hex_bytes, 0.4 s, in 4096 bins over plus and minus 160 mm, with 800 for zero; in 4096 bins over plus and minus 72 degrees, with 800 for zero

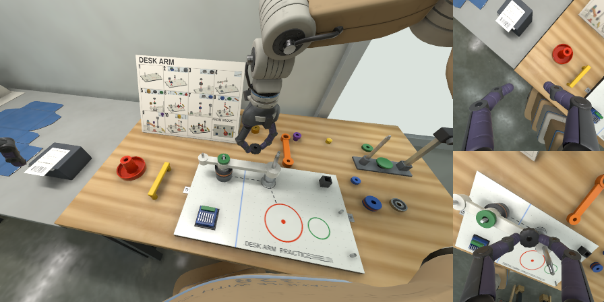R 83 353 324, 1 100 0, 95 -1 31, 28, tips 0 -21 145, 0 23 146. L -420 246 171, -16 95 25, 84 0 55, 52, tips 0 34 146, 0 -34 146. Base. Head -13 49. Camera 1323, 0 75 66, 100 0 0

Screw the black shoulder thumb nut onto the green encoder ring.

8534D97BC800800724E4F8008008008008008008047F7805800800800964800800800800800800800800800800800
